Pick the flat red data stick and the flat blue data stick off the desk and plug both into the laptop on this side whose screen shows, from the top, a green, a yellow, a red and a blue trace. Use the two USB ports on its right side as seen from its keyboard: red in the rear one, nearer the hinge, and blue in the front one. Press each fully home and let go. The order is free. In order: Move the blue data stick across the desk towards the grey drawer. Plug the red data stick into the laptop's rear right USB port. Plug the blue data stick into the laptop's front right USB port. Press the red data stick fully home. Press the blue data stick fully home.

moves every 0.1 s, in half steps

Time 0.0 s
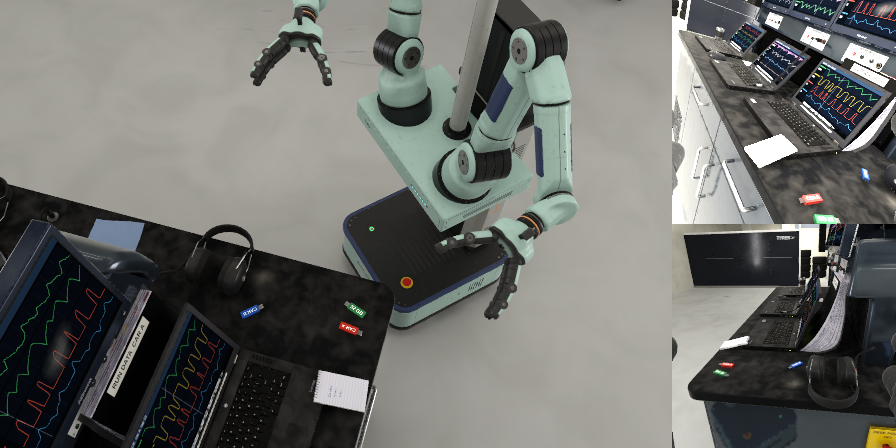C560 R473810535485507401402509515152t500408677i515590678m485590678e550771652 L574828405424507436439460568152t500592677i515409678m485409678e611761510

hold
R500500500
hold
R500500500
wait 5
L498500501
L489504497499502496500t500496500i500504500m500504500
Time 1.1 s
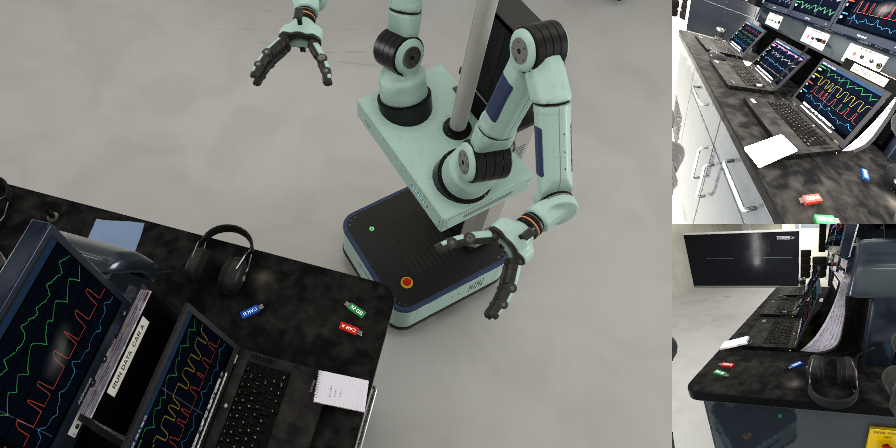C560 R473810535485507401402509515152t500408677i515590678m485590678e550771652 L574828405424507436439460568152t500592677i515409678m485409678e611761510

L477510492500504492500t500493500i500508500m500508500
L463516487498506486500t500490500i500510500m500510500
L452520484498508484500t500490500i500510500m500510500
L446522486497508482500t500491500i500510500m500510500
L446524486497506482500t500493500i500510500m500510500
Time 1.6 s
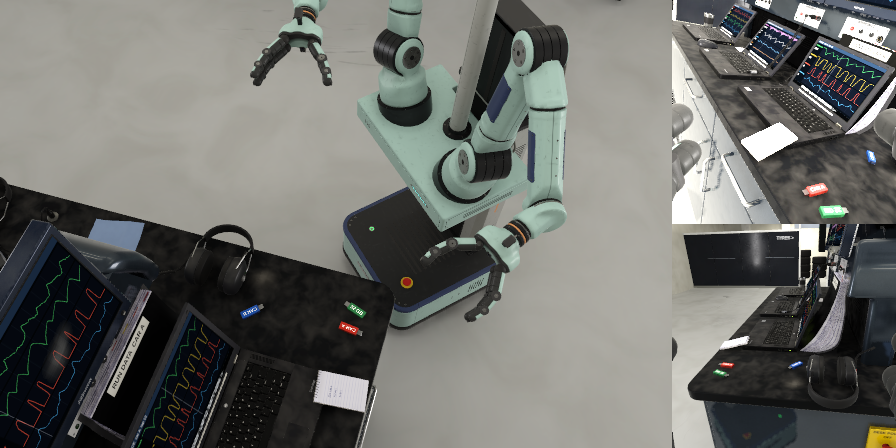C560 R473810535485507401402509515152t500408677i515590678m485590678e550771652 L563833402421515440439469573131t500578677i515424678m485424678e611761507

L445524489498504484500t500494500i500510500m500510500
L445524490498504484500t500494500i500510500m500510500
L443524491498504484500t500493500i500511500m500511500
L443522491498504484500t500493500i500511500m500511500
L444522493498504486500t500492500i500511500m500511500
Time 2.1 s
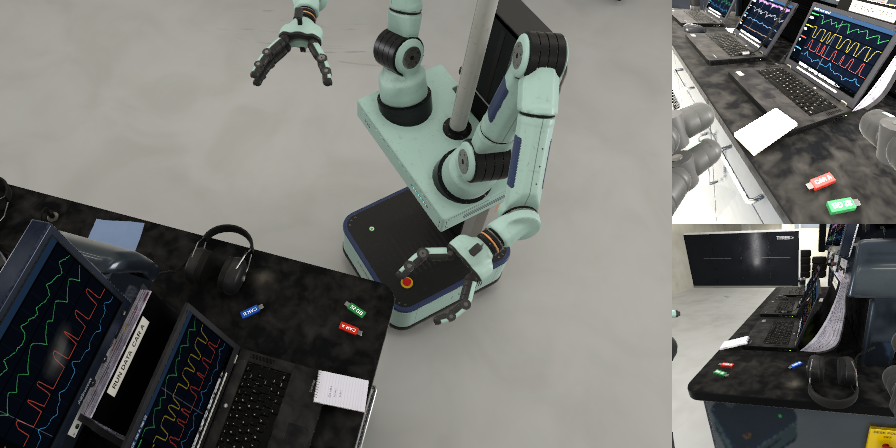C560 R473810535485507401402509515152t500408677i515590678m485590678e550771652 L548839399422525443438480576104t500567677i515441678m485441678e610761503

L445524495498504486500t500492500i500511500m500511500
L443524495500504485500t500492500i500511497m500511497
L443522495500504485500t500491500i500511492m500511492
L443522497500504485500t500491499i500511487m500511487e492502477
L444522499500506485500t500491499i500510485m500510485e491502476
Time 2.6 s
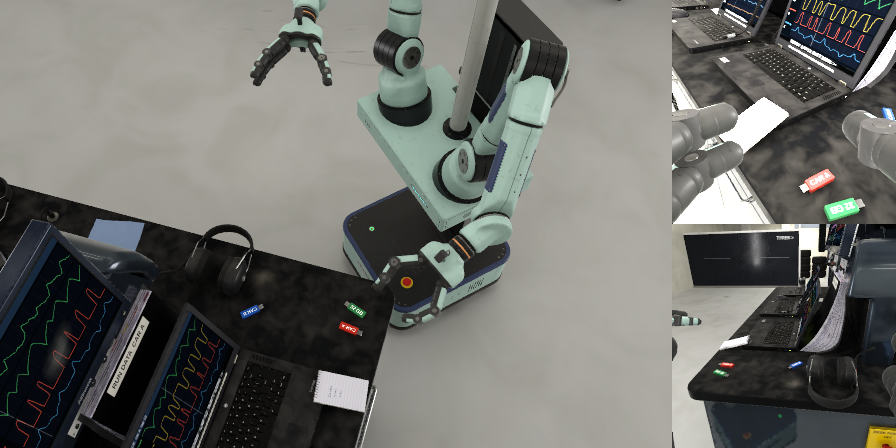C560 R473810535485507401402508515152t500408677i515590678m485590678e550771652 L533846398423534446439488579072t500554677i515460670m485460670e609761496

L444522499500506485500t500491495i500510490m500510490
L442520500500506485500t500490490i500505495m500505495
L442522502503506487500t500490486i500503499m500503499
L443522504503506487500t500490487i500504500m500504500
L441522506501506487500t500491492
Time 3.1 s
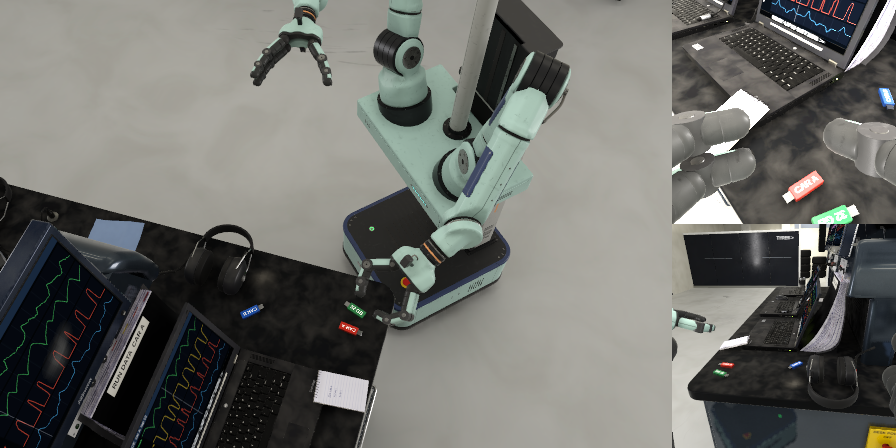C560 R473810535485507401402509515152t500408677i515590678m485590678e550771652 L518852398425544451443495582045t500537662i515469660m485469660e609763487

L441522506500508485500t500493498i500501500m500501500
L441522506502508485500t500501504i500503499m500503499
L448520506503506487500t500505502i500501500m500501500
L466514505502504493500t500501498
L485506504501502498500t500497497
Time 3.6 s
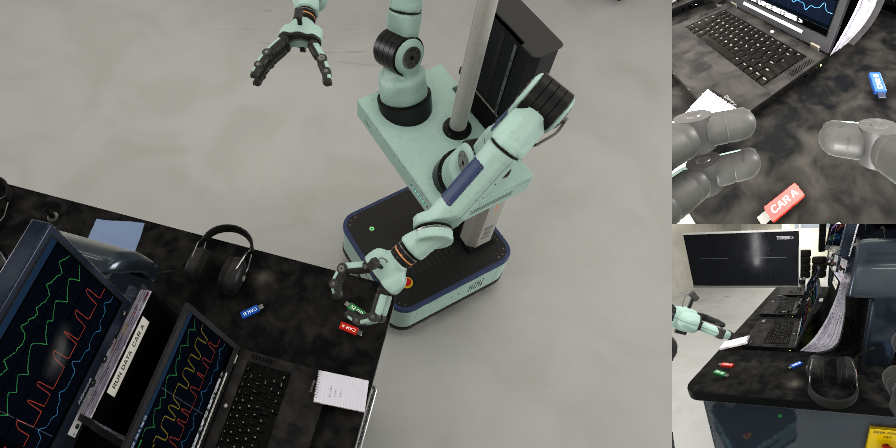C560 R473810535485507401402509515152t500408677i515590678m485590678e550771652 L504858400428553456448500585040t500535661i515472660m485472660e609766475

L492502502499502498500
L494502502t500497499
L494502502t500497500
L494502502502500499500
L494502502501500498500
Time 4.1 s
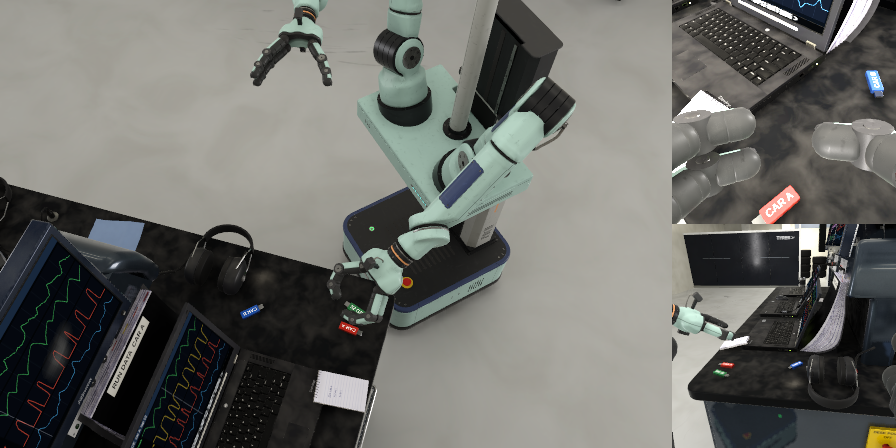C560 R473810535485507401402509515152t500408677i515590678m485590678e550771652 L503858401428554456448500586035t500530659i515472660m485472660e609767473

hold
L496500499
L494500500500502500500
L494502502
L496504501
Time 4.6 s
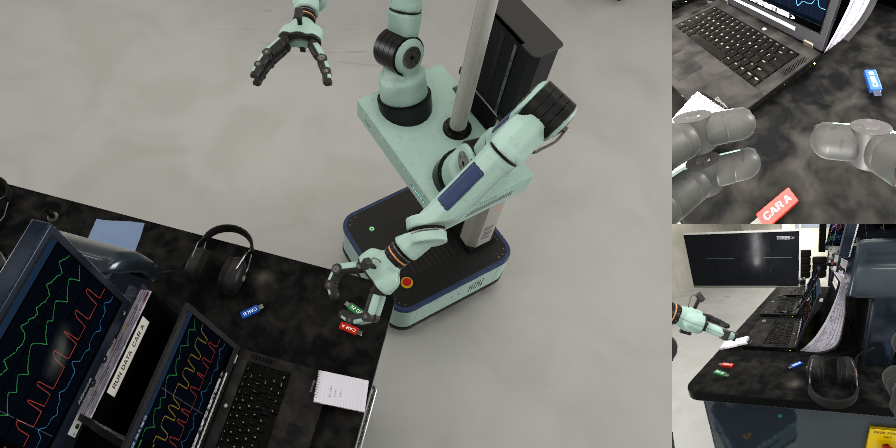C560 R473810535485507401402509515152t500408677i515590678m485590678e550771652 L501859401428555457449501586035t500529659i515472660m485472660e610767471

L496502501499500498500
L494502502
L494502502501502498500
L494502502
hold
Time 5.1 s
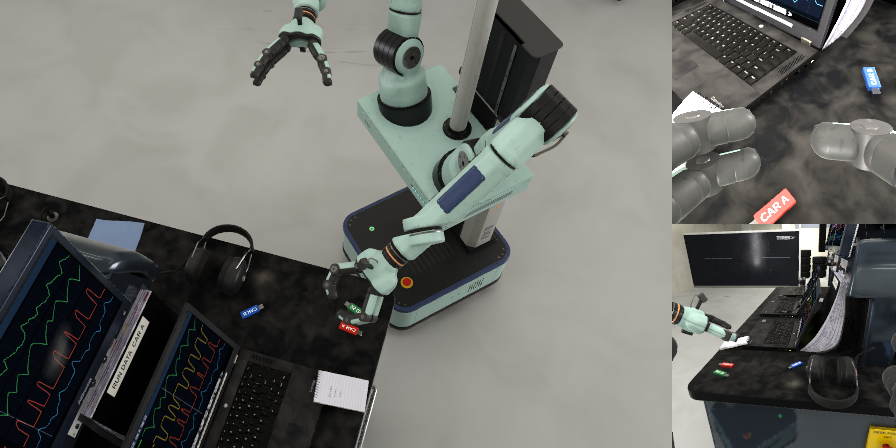C560 R473810535485507401402509515152t500408677i515590678m485590678e550771652 L500859401429556458450501587035t500529659i515472660m485472660e610768469

L494500502
L494502502
L494502502499502498500e493500498
L494502502e492498500
L492502502e490500501
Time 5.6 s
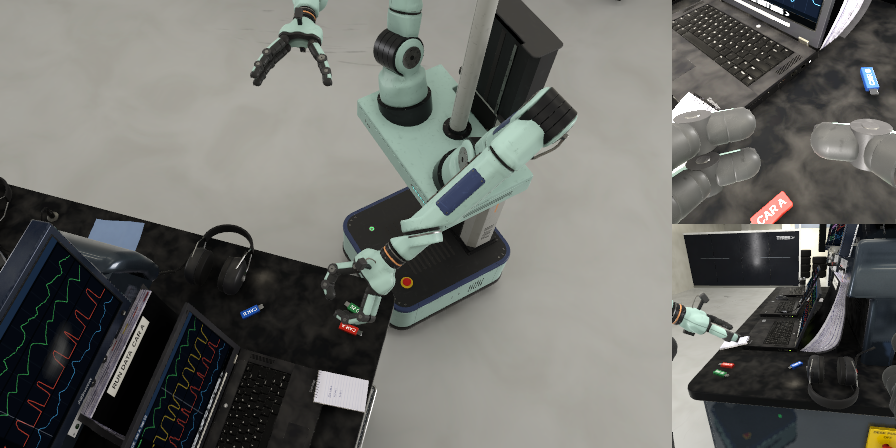C560 R473810535485507401402508515152t500408677i515590678m485590678e550771652 L499860401429556458450502587035t500529659i515472660m485472660e610768468

L492504502501502498500e489500499
L490504501e489500499
L490504501501502498500e489500499
L490504503e487500499
L490502503501502496500e488498501
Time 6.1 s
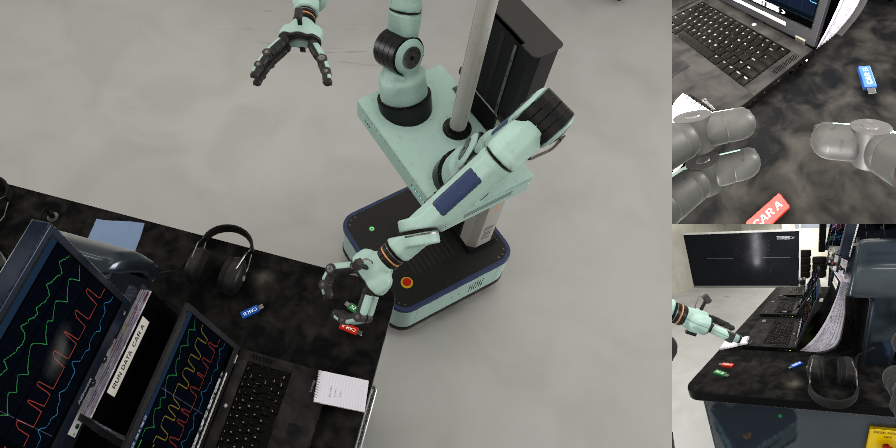C560 R473810535485507401402509515152t500408677i515590678m485590678e550771652 L497861402429557459451501587035t500529659i515472660m485472660e608769468

L490502503e488498501
L492502502e490498501
L494502502499500498500e490498503
L496502501e492500502
L494502502499500498500e492500502
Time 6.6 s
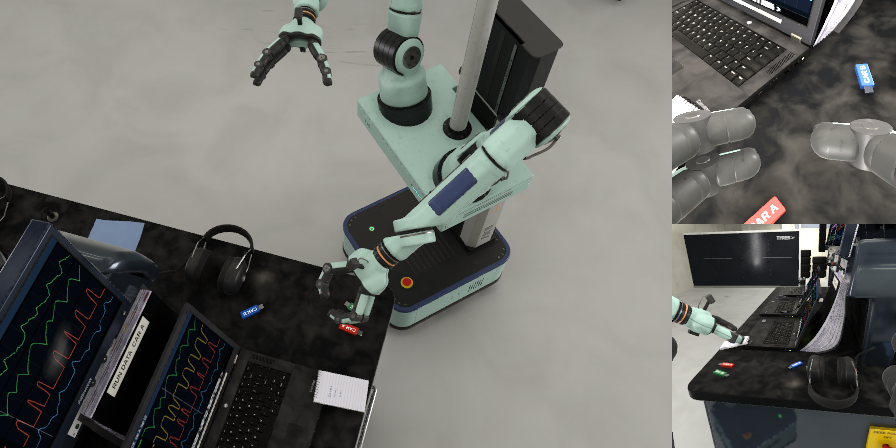C560 R473810535485507401402509515152t500408677i515590678m485590678e550771652 L495861402430559460452502588035t500529659i515472660m485472660e606768468

L494502502e492500500
L492502502499502498500e492500500
L494502500
L496502499501500498500
L494502502
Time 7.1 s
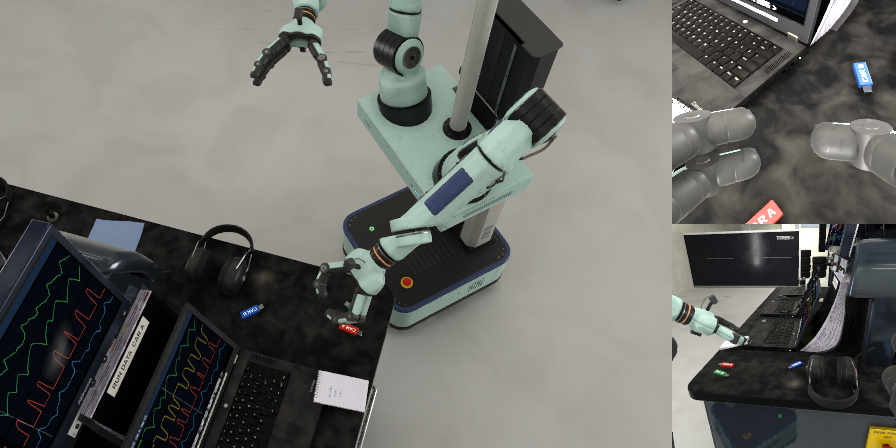C560 R473810535485507401402509515152t500408677i515590678m485590678e550771652 L494862403430560461453503588035t500529659i515472660m485472660e604768468

L493502504
L494502502499502498500
L494502502
L479508506500504494500
L456516512503508489500
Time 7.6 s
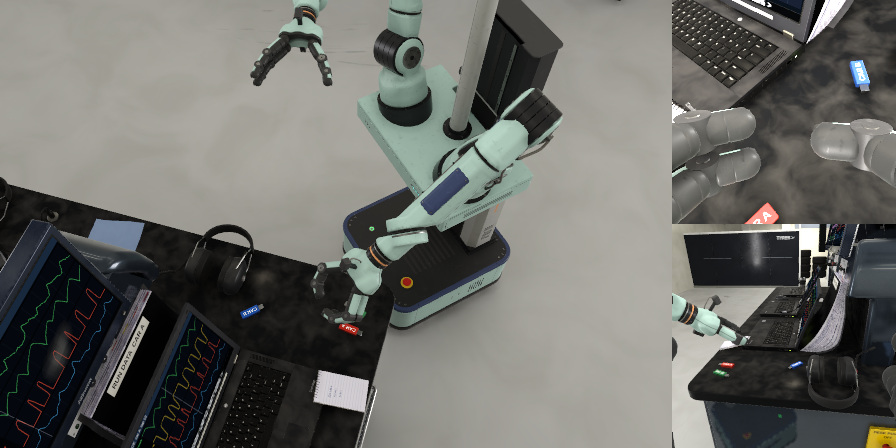C560 R473810535485507401402508515152t500408677i515590678m485590678e550771652 L491863404431562462455504589035t500529659i515472660m485472660e601768468

L442520516503510487500
L445524518503510487500
L446520521504510486500e457514479
L446520521504512486500e463518471
L446520521504512486500e464522467
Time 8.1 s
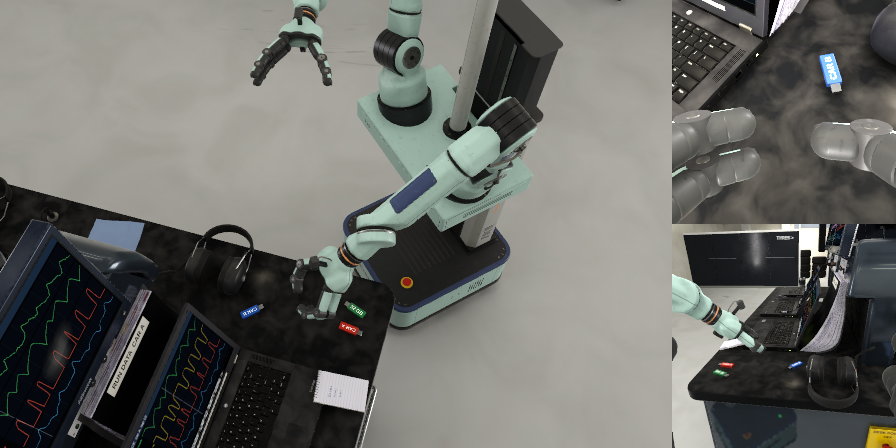C560 R473810535485507401402509515152t500408677i515590678m485590678e550771652 L477869409436571471464506593035t500529659i515472660m485472660e588771463

L444520524504512486500e464524467
L447518525503512487500e466526466
L449518527503514487500e465528464
L457518523503512489500e470526467
L466514520504510491500e475524472
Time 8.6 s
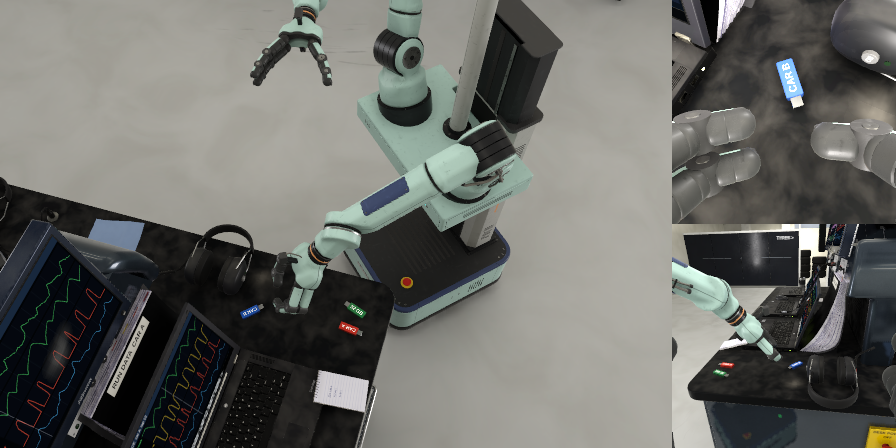C560 R473810535485507401402508515152t500408677i515590678m485590678e550771652 L463874416443580480476507597035t500529659i515472660m485472660e579778454

L475510515502508493500e484520480
L482504509e489514484
L491504505502502499500e493508491
Le499502496
hold
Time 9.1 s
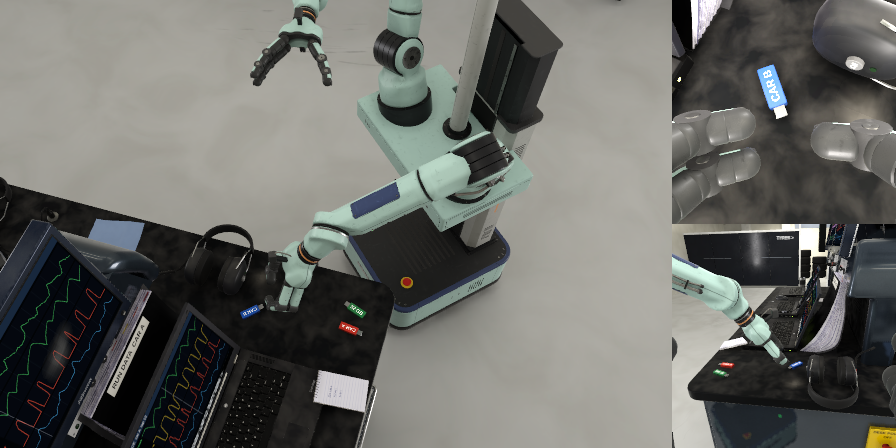C560 R473810535485507401402509515152t500408677i515590678m485590678e550771652 L460876418445582483480506598035t500529659i515472660m485472660e576781451

hold
L488506495e491510490
L478514489e482520480
L465524481499500498500e468530476
L456530477e458534476
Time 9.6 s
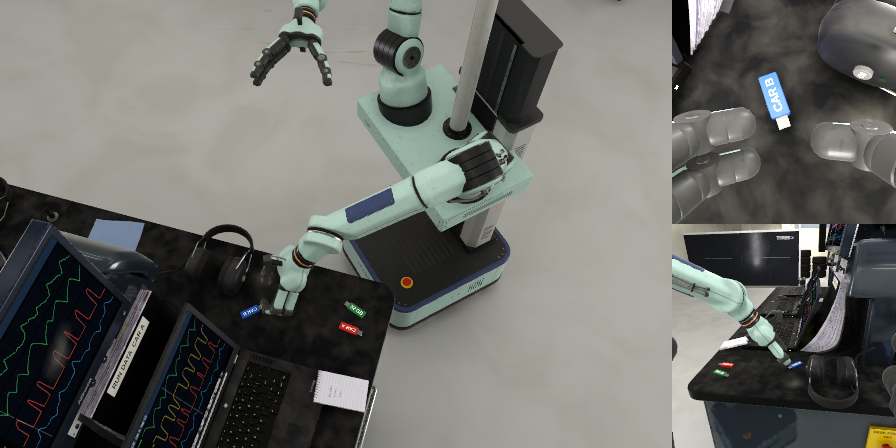C560 R473810535485507401402509515152t500408677i515590678m485590678e550771652 L455879416445582483480506598035t500529659i515472660m485472660e572785447

L454532478498500501500
L461532480
L475532484
L485528492
L493520496
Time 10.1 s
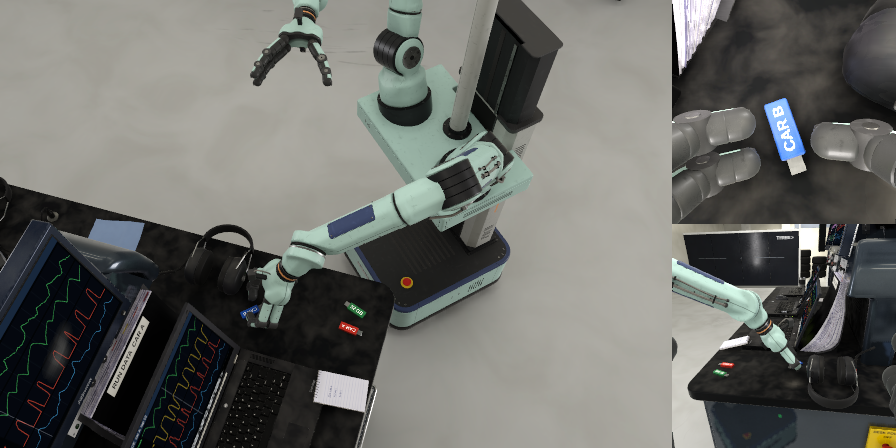C560 R473810535485507401402509515152t500408677i515590678m485590678e550771652 L447887412445582483480507598035t500529659i515472660m485472660e563793443

L496510499
L498506501
L500502500
hold
hold
hold
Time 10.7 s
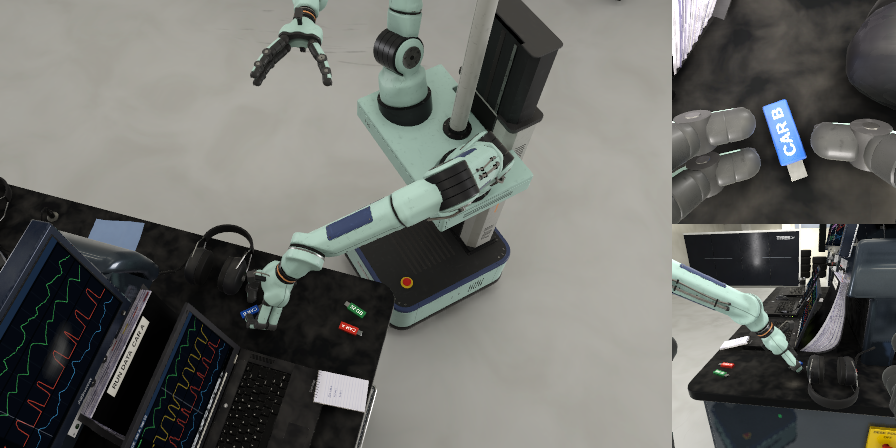C560 R473810535485507401402509515152t500408677i515590678m485590678e550771652 L446889412445582483480507598035t500529659i515472660m485472660e562793443

hold
L500502500
L500504500
L500504500
L500504500
L500504500
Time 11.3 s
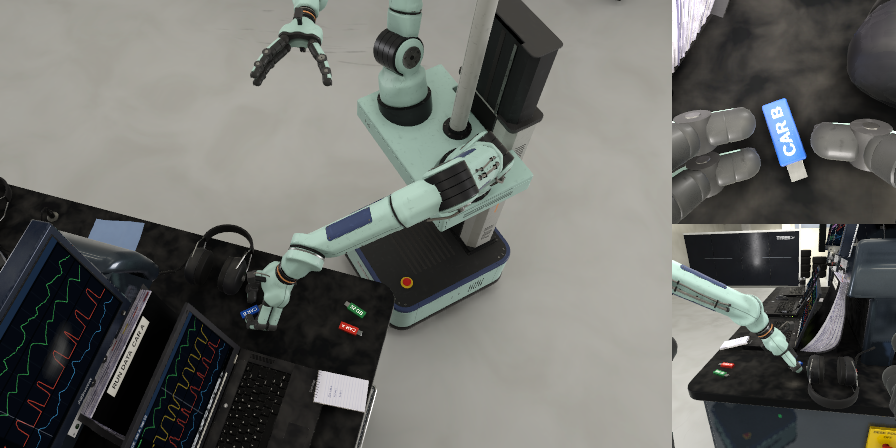C560 R473810535485507401402509515152t500408677i515590678m485590678e550771652 L446890412445582483480507598035t500529659i515472660m485472660e562794443

hold
L500502500
L500504500
hold
L500500500
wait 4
Lm500499500
Lt500497500i500503500m500503500
Lt500495500i500505500m500505500
Li500505500
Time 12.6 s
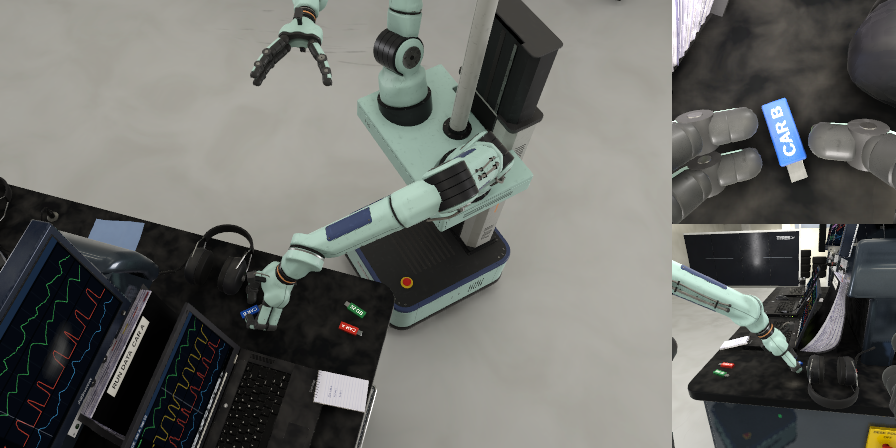C560 R473810535485507401402509515152t500408677i515590678m485590678e550771652 L446890412445582483480507598030t500527659i515475660m485474660e562794443

Lt500496500i500505500m500505500
Li500505500m500505500
Lt500497500i500505500
Lt500497500i500505500m500504501
Lt500496500i500505500m500504501
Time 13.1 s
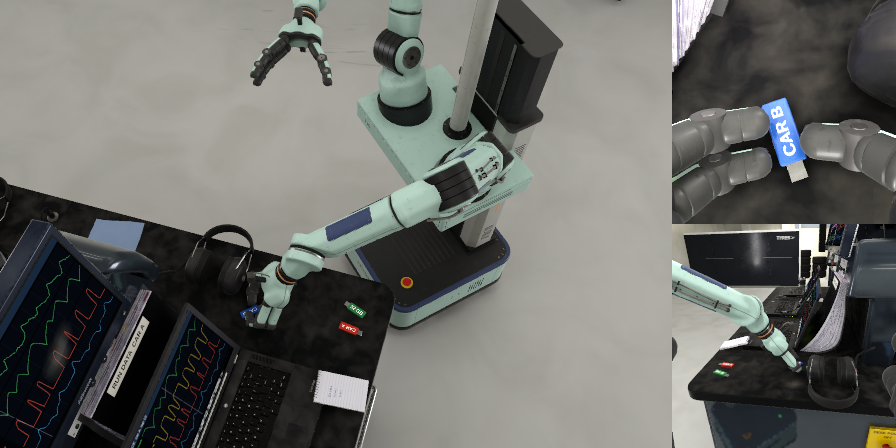C560 R473810535485507401402509515152t500408677i515590678m485590678e550771652 L446890412445582483480507598018t500522659i515482660m485481660e562794443

Lt500496499i500505500m500505500
Lt500496499i500505500m500505500
Lt500496500i500505500m500505500
Lt500501500i500505500m500501500
L500502500t500501499i500505500m500500499
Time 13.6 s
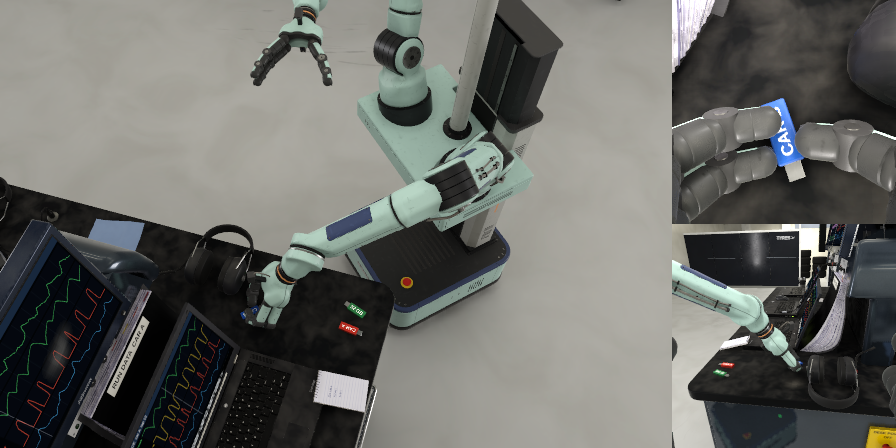C560 R473810535485507401402508515152t500408677i515590678m485590678e550771652 L446889412445582483480507598010t500519660i515489660m485484661e562794443

Lt500495496i500502498m500505497
Lt500489494i500504496m500508496
Lt500490496m500508497
Lt500491496i500502499
Lt500491495i500502500m500510496
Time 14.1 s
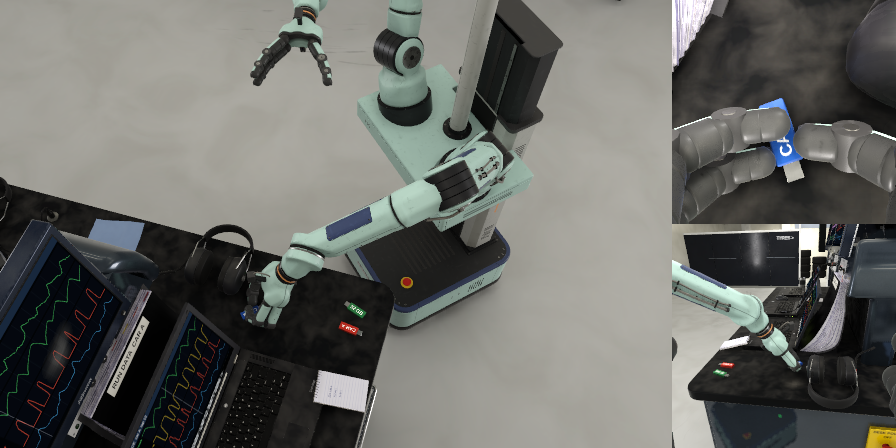C560 R473810535485507401402509515152t500408677i515590678m485590678e550771652 L446890412445582483480507598007t500518659i515495657m485483661e562794443

Lt500490494i500502499m500511495
Lt500489493i500503498m500513494
Lt500487492i500503498m500514493
hold
Lt500486492i500503499m500516493
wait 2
L499496498
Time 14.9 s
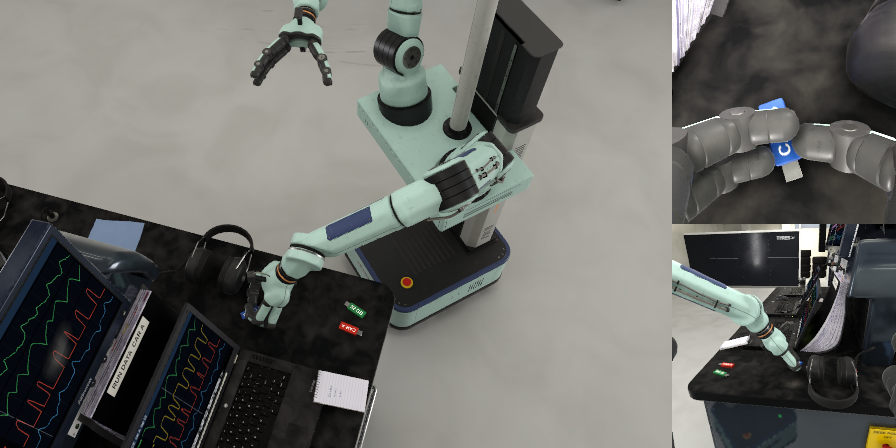C560 R473810535485507401402508515152t500408677i515590678m485590678e550771652 L446889412445582483480507598003t500517659i515500654m485482661e562794443

L501490498500498500500
L508478498500492500500t500489493i500499501
L518468499500484500500t500493496i500496503m500514493
L527468501500474500500t500495497i500495503m500512494
L533478499500466500500m500513493
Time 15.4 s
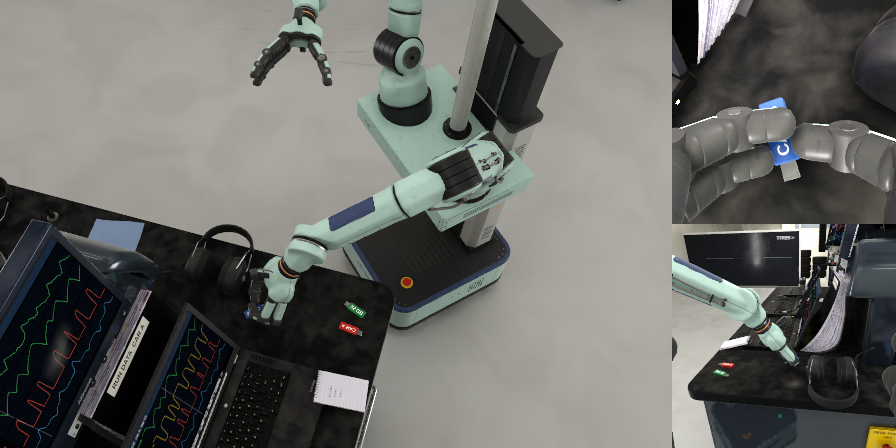C560 R473810535485507401402508515152t500408677i515590678m485590678e550771652 L450884411448582477469507595004t500516660i515497657m485482662e564788448

L533486499500462500500t500493495i500499500
L532492497500460500500t500491494i500502499m500514492
L531494498499460498500t500489493i500503498m500515492
L531496498499460498500t500488492i500503498m500516491
L529496498499460498500t500487492i500503499m500517491
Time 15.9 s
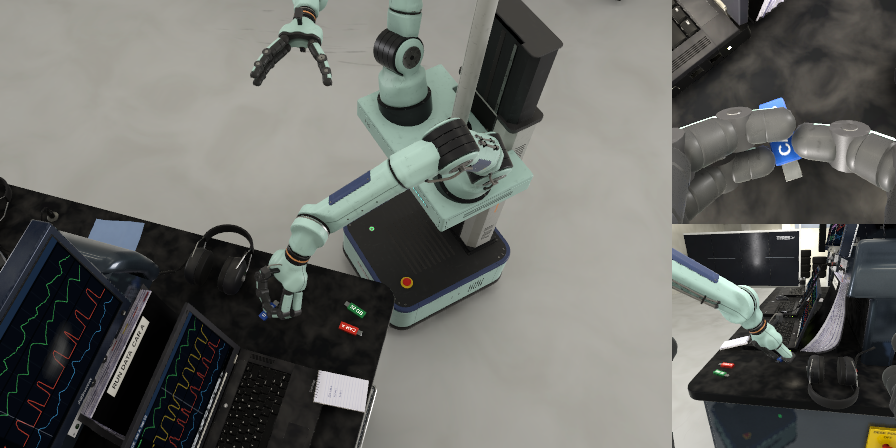C560 R473810535485507401402509515152t500408677i515590678m485590678e550771652 L459882410459582460438506578004t500517660i515498656m485483662e561781461

L527498499499460498500i500502499
L525500501499460498500t500486492i500503499m500518490
L525502499499460498500e471496537
L523502500499460498500
L521502500499460498500
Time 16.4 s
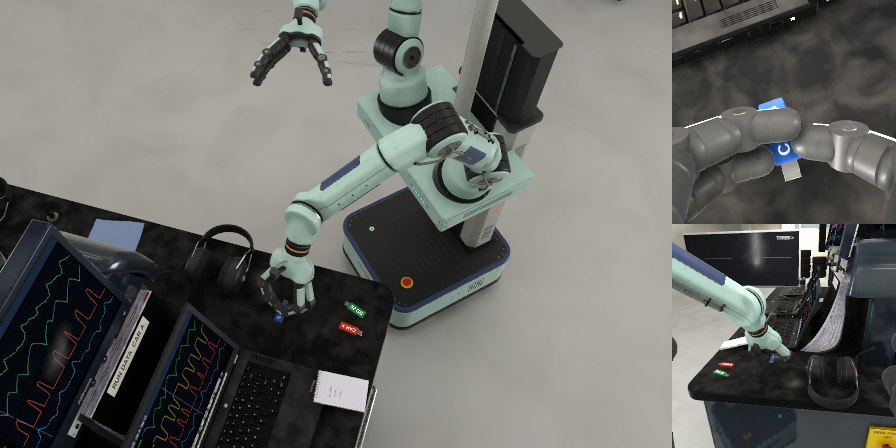C560 R473810535485507401402509515152t500408677i515590678m485590678e550771652 L466882409476582449414507551002t500516660i515501655m485482662e555779470

L520502498499460498500
L520504498500460500500
L519504501498460499500
L519506501499460498500
L516506500499460498500
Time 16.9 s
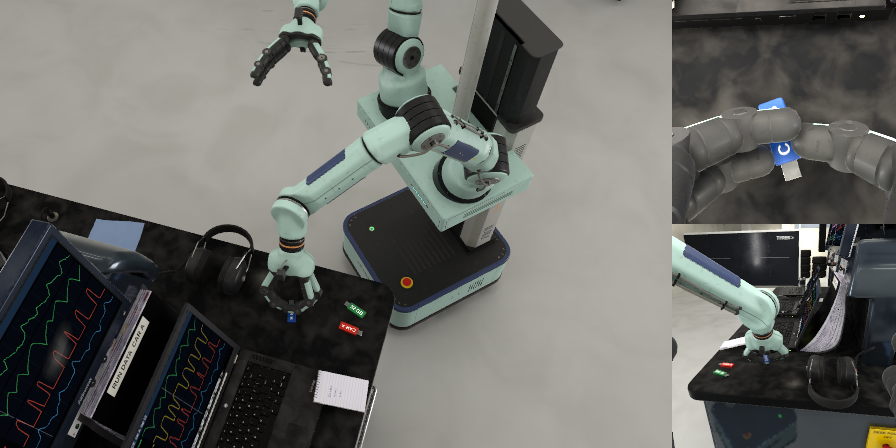C560 R473810535485507401402509515152t500408677i515590678m485590678e550771652 L472883409496582443402507517002t500516660i515501655m485482662e547781475

L520506497499460498500
L518506499500460500500
L518504499500460500500
L518504499499462498500t500488493i500499501e475526486
L518506497499462498500t500487492e481528470
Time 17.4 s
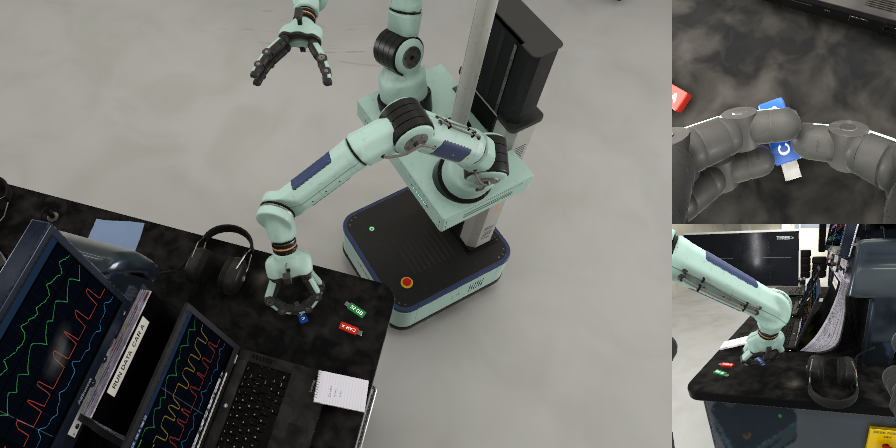C560 R473810535485507401402509515152t500408677i515590678m485590678e550771652 L477884409517582445402507481002t500516660i515501655m485482662e539787476

L520506497500460500500i500501500m500519489e484530465
L518506497500460500500e485530469
L516510498499466498500e486530471
L514512498499472498500e487526475
L512518499500478500500t500488493i500499500m500518490e488522480
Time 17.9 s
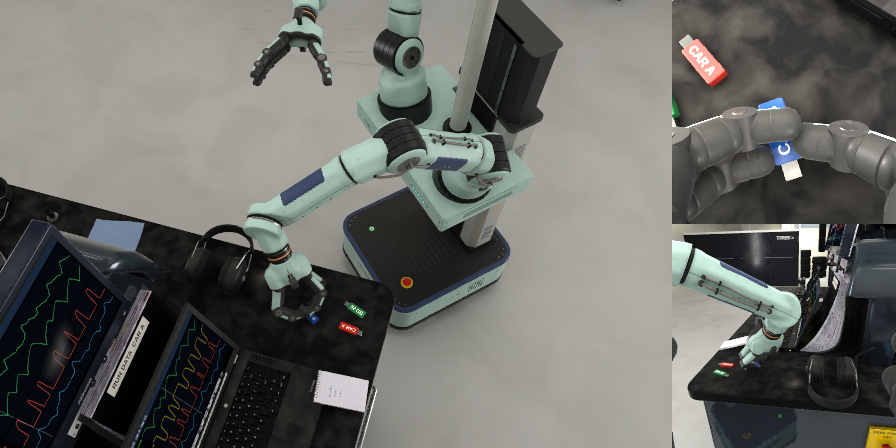C560 R473810535485507401402508515152t500408677i515590678m485590678e550771652 L482886408534582453414507450002t500516660i515501655m485482662e536794468

L510520497500484500500t500492496i500497502m500515492e491518484
L506516500502490499500t500494497i500495503m500514493e496514485
L504510499i500496502m500513493e501508487
L500504500500500500500t500493496e502504493
Lt500492495m500513493
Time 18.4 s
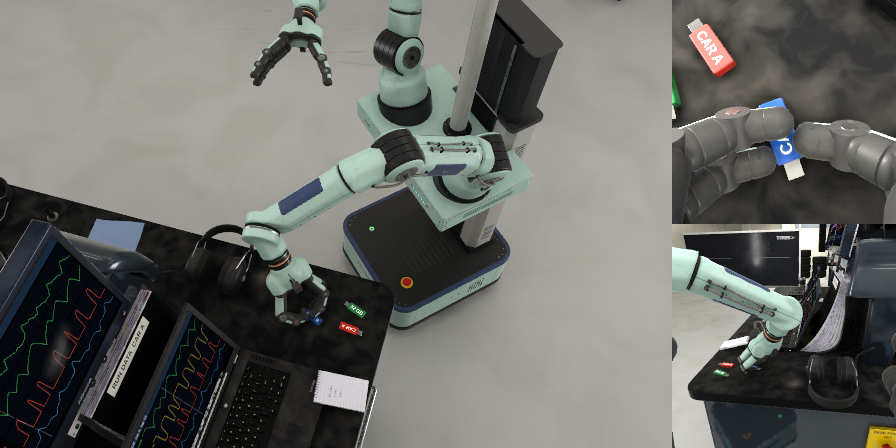C560 R473810535485507401402509515152t500408677i515590678m485590678e550771652 L484889408537582457418507443005t500517661i515497658m485483662e535797465

Lt500490494i500501499m500514492
Lt500489493i500502498
L500502500t500488493i500503498m500516491
Lt500494497i500501500m500508496
Lt500501500i500498501m500501500
Lm500499500
Lt500501500i500497501
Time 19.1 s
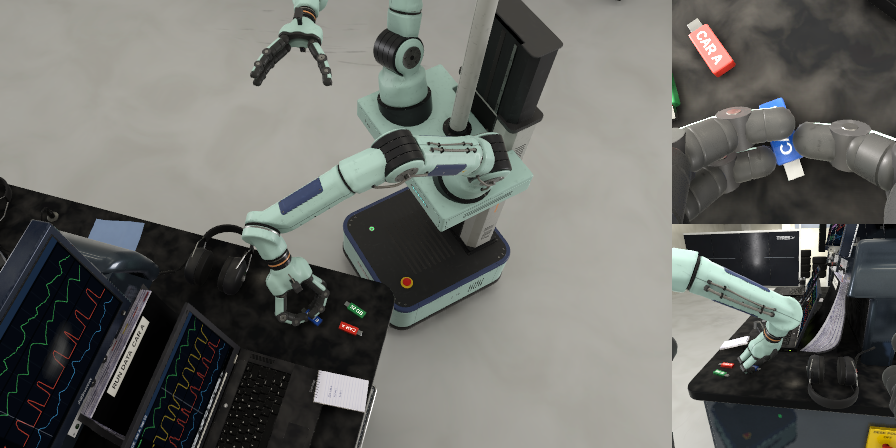C560 R473810535485507401402509515152t500408677i515590678m485590678e550771652 L484889408537582457418507443005t500518661i515497657m485483662e535797465

Lt500501500m500498500
Lt500502500i500498500m500498500
Lt500505499i500494500m500493500
Lt500506499i500486502m500490500
Lt500507498i500483502m500487499
Lt500508499i500483502m500486499
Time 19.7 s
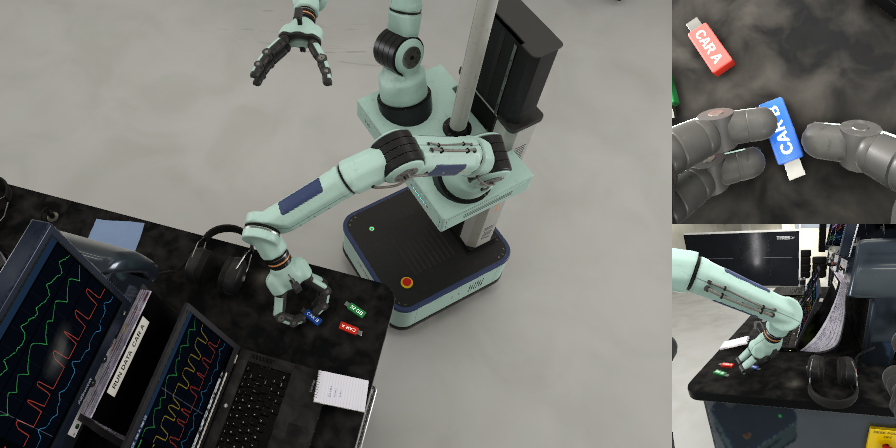C560 R473810535485507401402509515152t500408677i515590678m485590678e550771652 L484890408537582457418507443024t500525660i515484659m485474661e535797465

Lt500505499m500494499
Lm500501500
Lm500505500
Li500499500m500505500
hold
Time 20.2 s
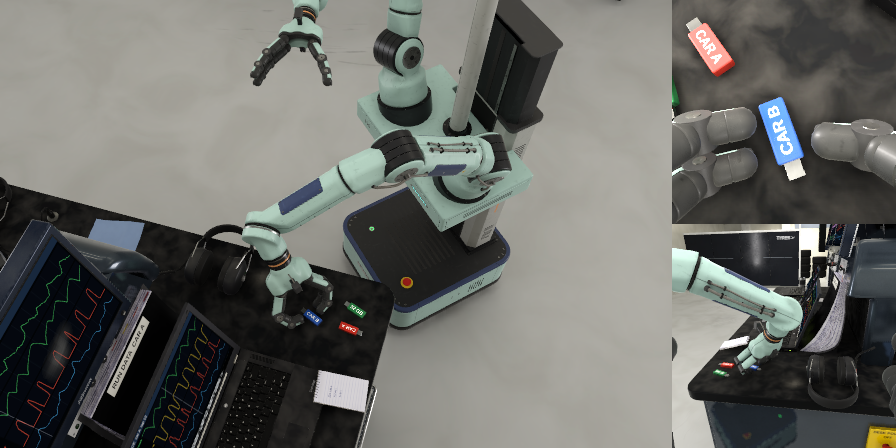C560 R473810535485507401402509515152t500408677i515590678m485590678e550771652 L484890408537582457418507443036t500530659i515473660m485471660e535797465

hold
L500498500
L500494500
L500486500e509498489
L502476499e515496485
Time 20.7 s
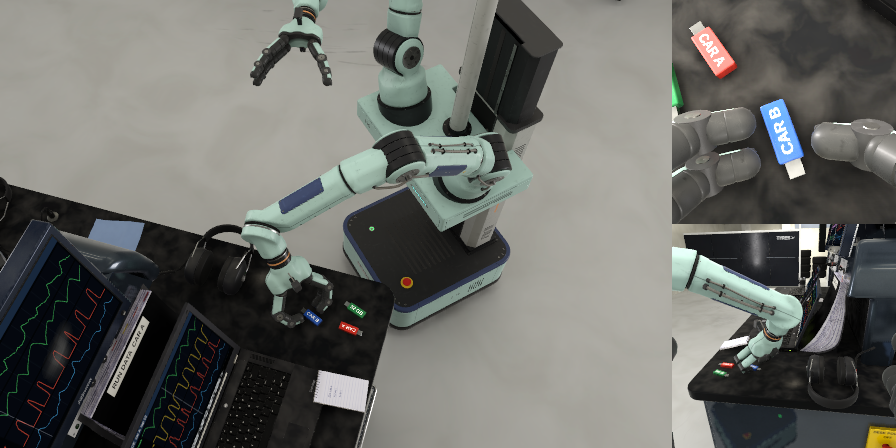C560 R473810535485507401402509515152t500408677i515590678m485590678e550771652 L484888408537582457418507443035t500530659i515472660m485472660e536797464

L511466495500496500500e516490491
L524460491502488499500e521488488
L540468487504482499500e530496467
L553486481503478497500e537508446
L561500479503474497500e542516434
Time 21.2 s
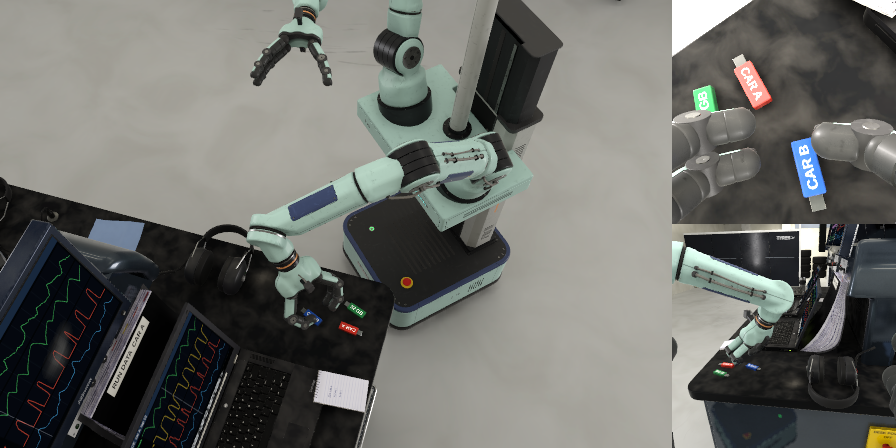C560 R473810535485507401402509515152t500408677i515590678m485590678e550771652 L493881405543582464426509433035t500530659i515472660m485472660e543795457

L561504479505474496500e545524429
L557510480503476497500e540526437
L547522483501484498500e530518458
L536532488501492498500
L521532494502496499500
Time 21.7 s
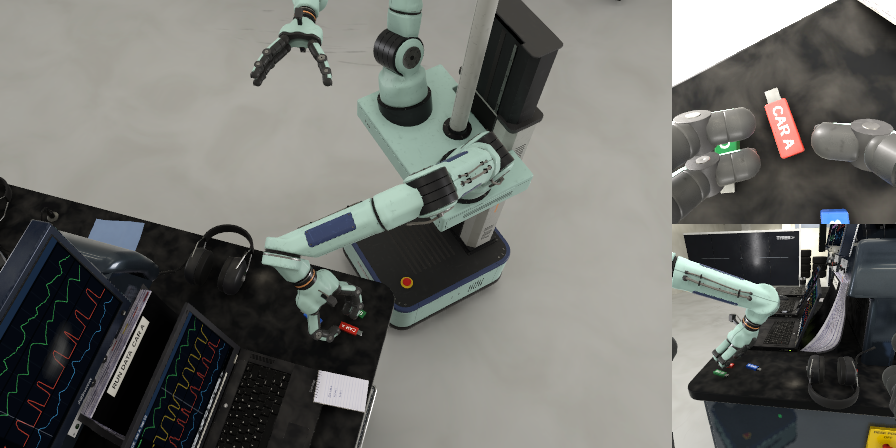C560 R473810535485507401402509515152t500408677i515590678m485590678e550771652 L506886401550582472438512423035t500530659i515472660m485472660e552800444

L512526497
L506520498
L501510498
hold
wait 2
L498502501
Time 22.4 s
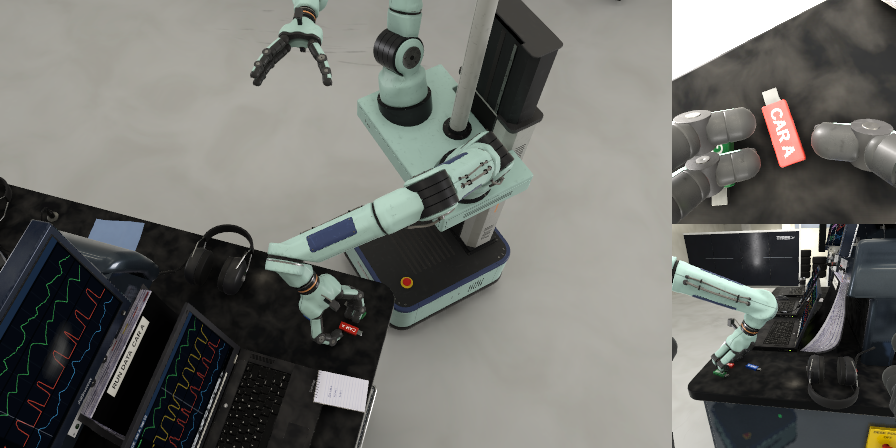C560 R473810535485507401402509515152t500408677i515590678m485590678e550771652 L507889400550583473438512423035t500530659i515472660m485472660e552801442

L496502499500502500500
L496502499
L498504499
L500504500
L500504500
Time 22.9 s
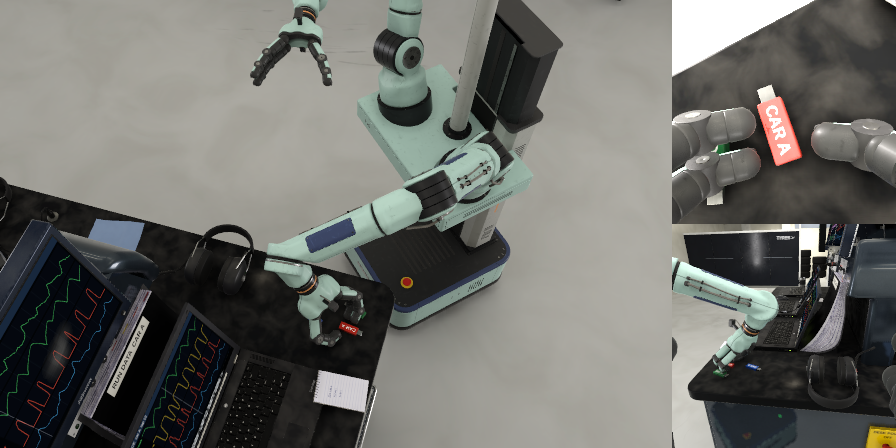C560 R473810535485507401402509515152t500408677i515590678m485590678e550771652 L506890400549582473437512423035t500530659i515472660m485472660e552802442

hold
L500500500
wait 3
Lm500499501
hold
Lm500500501
L501500502496500501500t500497500i500504500m500504500
L501500504494500502500t500495500i500505500m500505500
L502498506494500502500i500505500m500505500
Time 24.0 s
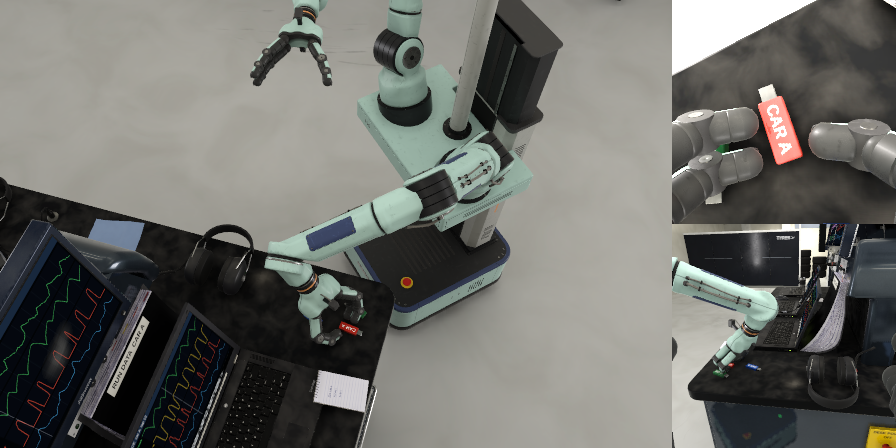C560 R473810535485507401402508515152t500408677i515590678m485590678e550771652 L506890400549582471437510423029t500527659i515475660m485475660e552801443

L503500503492500502500t500497500i500505500m500505500
L502500501t500497500i500505500m500505500
Lt500497500i500505500m500505500
Lt500496500i500505500m500505500
Lt500496500i500505500m500505500
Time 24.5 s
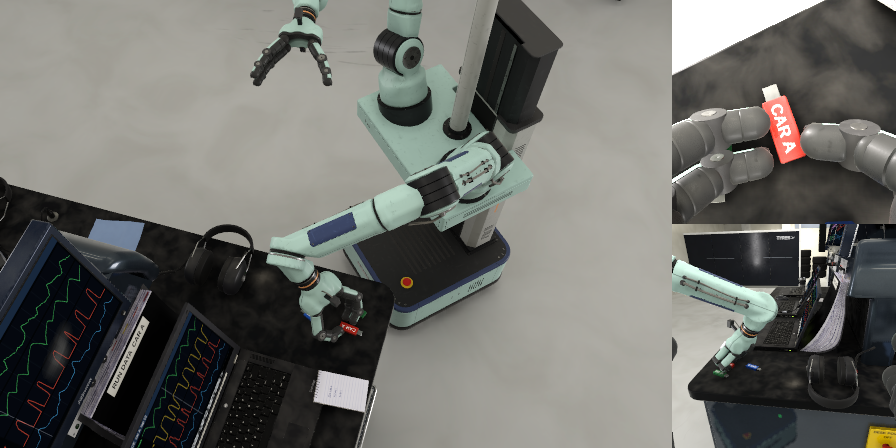C560 R473810535485507401402509515152t500408677i515590678m485590678e550771652 L506890401548582469437507423017t500522659i515483660m485482660e553799443

Lt500496500i500505500m500505500
L500502500t500496500i500505500m500505500
Lt500500499i500505500m500501500
Li500505500m500500499
Lt500499499i500502500m500501499
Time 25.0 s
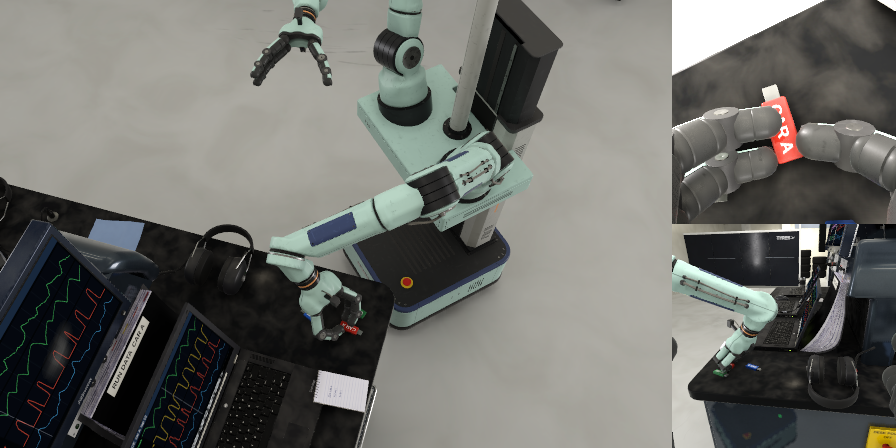C560 R473810535485507401402509515152t500408677i515590678m485590678e550771652 L506889401548582469437507423010t500520659i515490660m485484660e553799443

Lt500493497i500502498m500505498
Lt500489495i500505496m500509496
Lt500486492i500508495m500512494
hold
Lt500487492m500515493
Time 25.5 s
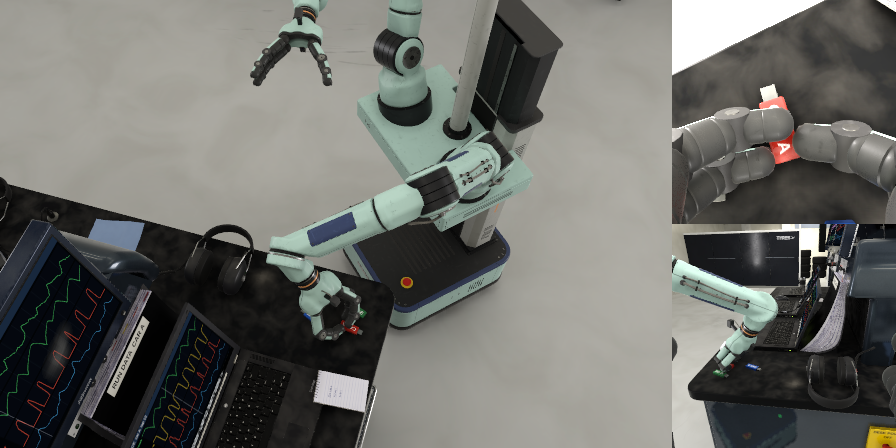C560 R473810535485507401402509515152t500408677i515590678m485590678e550771652 L506889401548582469437507423005t500517659i515498655m485482661e553799443

Lt500487493m500516493
Li500501500
Lm500517492
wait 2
L502500499
L502492499
L500476500500502500500t500487492i500502500m500519491
